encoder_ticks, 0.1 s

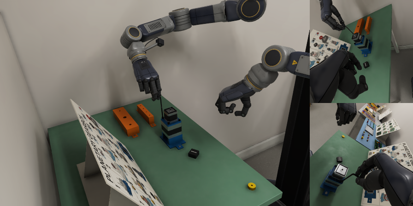R joints 50 80 -88 67 121 -76 -73, 524 -206 201, -5 9 -99, 8 99 9, 1, tips 15 39 124, 24 55 125, 7 54 125, -10 43 57, -21 41 52. L joints 42 73 -101 123 51 -57 33, 358 17 172, 0 0 -100, -58 82 0, 7, tips 17 -32 106, 18 -63 108, 7 -43 74, -10 -40 66, -21 -39 59. Torso joints 635. Base. Camera 845 539 607, -35 -81 -47, -90 44 -9
2613,2963,1045,2814,3427,1184,1223,1,15,39,124,24,55,125,7,54,125,-10,43,57,-21,41,52,2530,2883,894,3446,2624,1395,2424,7,17,-32,106,18,-63,108,7,-43,74,-10,-40,66,-21,-39,59,635,0,0,2048

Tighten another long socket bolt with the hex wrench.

2613,2963,1045,2814,3427,1184,1223,4,15,37,124,24,57,125,7,57,125,-11,42,58,-21,41,52,2530,2883,894,3446,2624,1395,2425,7,17,-32,106,18,-62,108,7,-43,74,-10,-40,66,-21,-39,58,635,0,0,2048
